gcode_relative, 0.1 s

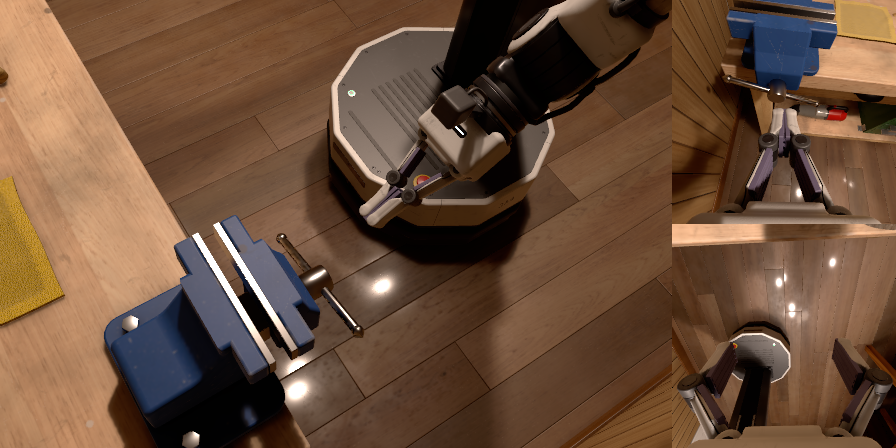R 679 -247 1000, 0 0 -100, 0 -100 0, 96. L 618 458 987, 83 1 -56, 5 -100 5, 0. Camera 860 687 1553, -31 -37 -88, -84 54 7

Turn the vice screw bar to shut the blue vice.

T2 G91 G1 X-0.4 Y5.5 Z1.9 A0.7 B-0.9 C0.7 S0.0
